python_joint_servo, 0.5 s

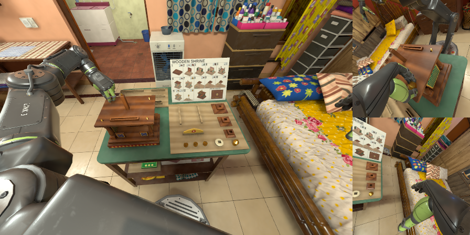R joints 102 72 -66 123 -102 101 -119, 410 -321 1182, 0 0 -100, 96 -26 0, 96, tips 15 -12 123, 21 106 124, 4 106 125, -13 107 122, -28 104 102. L joints 91 55 -106 29 133 -106 -126, 454 517 980, 0 0 -100, 21 98 0, 16, tips 15 -30 124, 24 -59 125, 6 -63 125, -11 -43 56, -22 -42 51. Torso joints 452. Base. Head 18 50. Camera 95 24 1416, 61 20 -77, 31 -95 0
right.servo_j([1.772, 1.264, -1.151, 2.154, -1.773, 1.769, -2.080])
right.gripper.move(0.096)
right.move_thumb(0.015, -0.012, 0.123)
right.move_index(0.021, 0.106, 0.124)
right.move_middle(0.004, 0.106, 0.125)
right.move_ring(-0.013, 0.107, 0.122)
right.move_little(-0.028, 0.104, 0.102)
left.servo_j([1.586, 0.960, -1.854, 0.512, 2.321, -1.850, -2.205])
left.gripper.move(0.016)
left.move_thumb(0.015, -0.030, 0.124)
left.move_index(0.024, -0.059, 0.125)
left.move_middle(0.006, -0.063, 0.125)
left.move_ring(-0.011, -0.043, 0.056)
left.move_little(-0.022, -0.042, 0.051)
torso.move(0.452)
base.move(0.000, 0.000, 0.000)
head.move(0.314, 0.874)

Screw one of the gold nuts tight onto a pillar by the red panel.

right.servo_j([1.777, 1.267, -1.152, 2.158, -1.770, 1.770, -2.078])
left.servo_j([1.665, 1.202, -1.872, 0.883, 2.377, -1.505, -1.715])
left.gripper.move(0.040)
left.move_thumb(0.015, -0.018, 0.124)
left.move_index(0.024, -0.073, 0.125)
left.move_middle(0.006, -0.073, 0.125)
left.move_ring(-0.011, -0.041, 0.060)
left.move_little(-0.022, -0.041, 0.055)
